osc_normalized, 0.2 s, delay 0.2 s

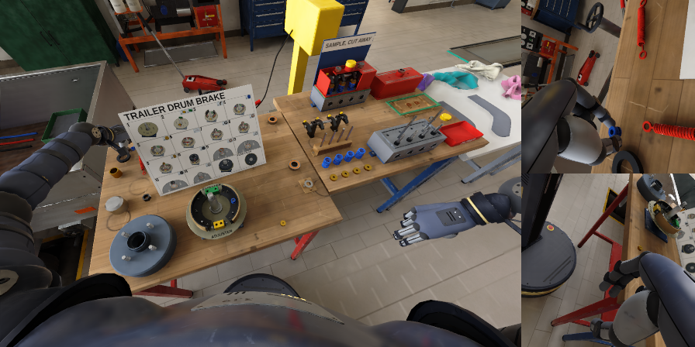R 290 -379 985, 0 0 -100, -18 98 0, 36, tips 15 21 124, 24 72 126, 6 72 125, -10 40 66, -21 39 59. L 620 574 896, 11 32 -94, -94 33 0, 3, tips 15 -34 125, 16 -59 126, 7 -44 69, -10 -40 61, -21 -39 55. Base. Head 4 56. Camera 122 5 1500, 56 4 -83, 7 -100 0

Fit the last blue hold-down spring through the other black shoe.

[0.000, 0.000, 0.000, 0.000, 0.000, 0.000, 0.24, 0.000, 0.000, 0.000, 0.000, 0.000, 0.000, 0.000, 0.000, 0.000, 0.000, 0.000, 0.000, 0.000, 0.000, 0.000, -0.265, 0.032, 0.104, -0.014, -0.003, 0.130, 1.00, 0.000, 0.000, 0.000, 0.000, 0.000, 0.000, 0.000, 0.000, 0.000, 0.000, 0.000, 0.000, 0.000, 0.000, 0.000, 0.000, 0.000, 0.000, 0.000, 0.000]
